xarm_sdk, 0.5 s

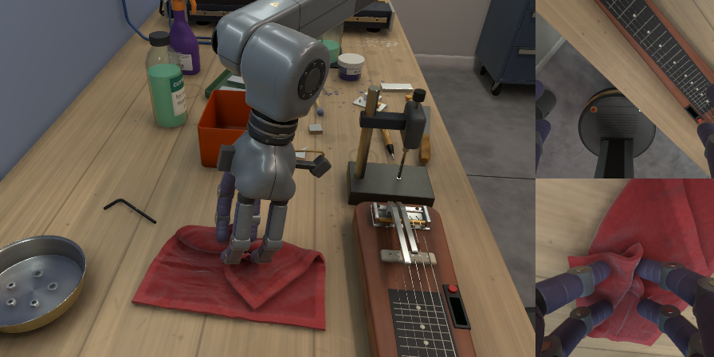R 631 -496 38, 24 -6 -97, 43 90 5, 24, tips 22 -23 176, 22 21 176, -22 22 176, -22 -22 176. L 615 -44 275, 0 0 -100, 0 -100 0, 151, tips 22 88 176, 22 -88 176, -22 -88 176, -22 88 176. Camera 885 -134 504, -50 -60 -62, -77 64 1
right.set_servo_cartesian([631.1, -496.0, 37.8, 176.8, 14.1, 153.7])
right.set_gripper_position(135)
right.move_thumb(21.8, -22.6, 175.7)
right.move_index(22.1, 20.5, 176.3)
right.move_middle(-22.1, 21.7, 176.0)
right.move_ring(-22.1, -22.0, 175.9)
left.set_servo_cartesian([615.2, -44.0, 275.0, -180.0, 0.0, 0.0])
left.set_gripper_position(850)
left.move_thumb(22.1, 87.6, 175.9)
left.move_index(22.1, -87.6, 175.9)
left.move_middle(-22.1, -87.6, 175.9)
left.move_ring(-22.1, 87.7, 175.9)

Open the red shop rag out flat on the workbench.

right.set_servo_cartesian([632.8, -494.0, 37.2, 176.7, 14.1, 153.7])
right.set_gripper_position(0)
right.move_thumb(21.8, -14.2, 175.9)
right.move_index(22.1, 9.4, 176.2)
right.move_middle(-22.1, 12.3, 176.0)
right.move_ring(-22.1, -12.5, 175.9)
left.set_servo_cartesian([615.4, -44.1, 274.9, -180.0, 0.0, 0.0])
